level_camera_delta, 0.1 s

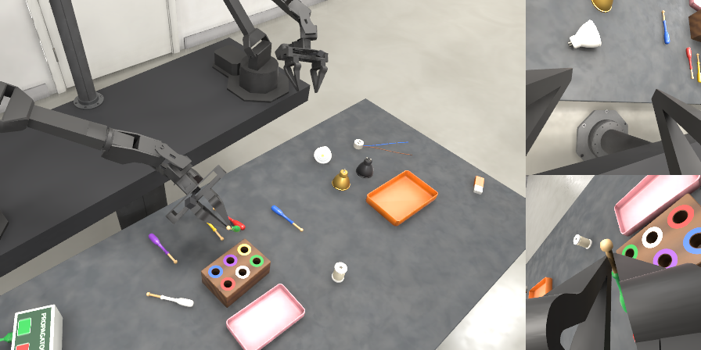R -36 717 551, 72 53 -45, -69 52 -50, 4. L 161 687 1019, 8 72 -69, -83 -34 -45, 66. Camera 855, 4 72 70, 100 -6 0

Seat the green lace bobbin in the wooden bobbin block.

R516493489475485506496 L500500500500500500500
